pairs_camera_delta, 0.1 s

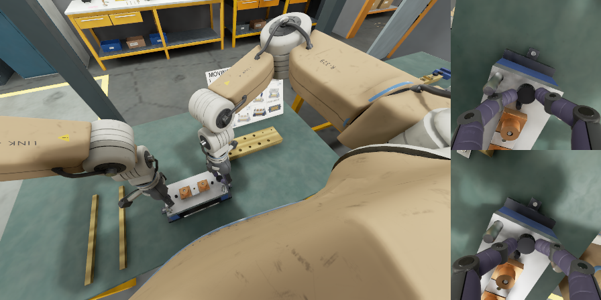R -22 100 560, 0 58 82, 73 56 -40, 20, tips 0 -18 146, 0 18 146. L -201 161 517, -1 57 82, -73 -57 38, 20, tips 0 19 146, 0 -17 146. Base. Head -32 55. Camera 633, 0 -57 -82

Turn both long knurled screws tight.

R: position x=-1 y=+1 z=+1 rotation rx=-0.1 ry=-1.7 rz=-2.4 grip=+5 thumb thumb_x=+0 thumb_y=-4 thumb_z=+0 index index_x=+0 index_y=+4 index_z=+0 | L: position x=+1 y=-1 z=+0 rotation rx=-0.1 ry=-1.5 rz=-3.0 grip=+5 thumb thumb_x=+0 thumb_y=+3 thumb_z=+0 index index_x=+0 index_y=-3 index_z=+0 | base forward=+0 left=+0 turn_left=+0.0
